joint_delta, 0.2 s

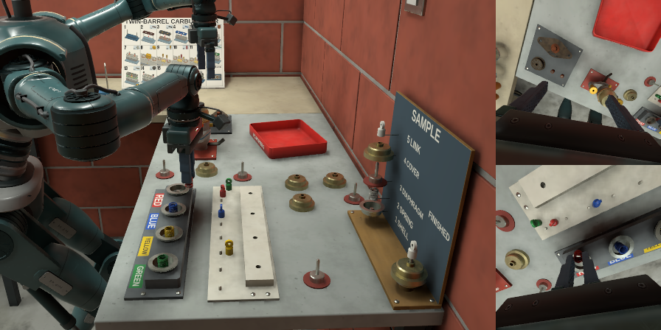R joints 94 74 -94 132 -89 89 -97, 333 -278 70, 1 1 -100, -43 -90 -1, 16. L joints 109 31 -91 92 -73 98 -118, 466 120 205, 0 0 -100, 0 -100 0, 110. Torso joints 340. Base. Camera 186 -1189 504, 27 87 -41, 96 -29 0

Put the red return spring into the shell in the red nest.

R499499501500500499500493 B500500500
